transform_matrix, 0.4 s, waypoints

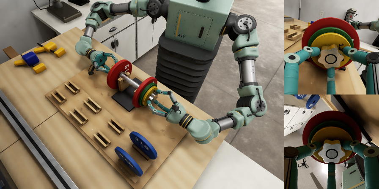R 420 -285 105, 26 97 0, -93 25 -28, 52, tips 0 -34 146, 30 17 146, -29 17 146. L 489 -20 104, -26 -97 0, -64 17 75, 53, tips 0 35 146, 29 -19 147, -28 -18 146. Base. Camera 910 119 738, -53 -26 -81, -45 89 1
right matrix: 0.272 -0.928 0.257 0.420 -0.073 0.246 0.967 -0.285 -0.960 -0.281 -0.001 0.105; gripper: 0.052; thumb: 0.000 -0.034 0.146; index: 0.030 0.017 0.146; middle: -0.029 0.017 0.146
left matrix: 0.724 -0.638 -0.262 0.489 -0.198 0.171 -0.965 -0.020 0.660 0.751 -0.003 0.104; gripper: 0.053; thumb: 0.000 0.035 0.146; index: 0.029 -0.019 0.147; middle: -0.028 -0.018 0.146
base: 0.000 0.000 0.000

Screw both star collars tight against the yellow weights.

right matrix: 0.925 -0.281 0.258 0.420 -0.248 0.072 0.966 -0.285 -0.289 -0.957 -0.003 0.105; gripper: 0.057; thumb: 0.000 -0.037 0.146; index: 0.032 0.018 0.146; middle: -0.031 0.018 0.147
left matrix: 0.919 0.291 -0.266 0.489 -0.251 -0.089 -0.964 -0.020 -0.304 0.953 -0.009 0.102; gripper: 0.055; index: 0.030 -0.019 0.147; middle: -0.031 -0.019 0.147
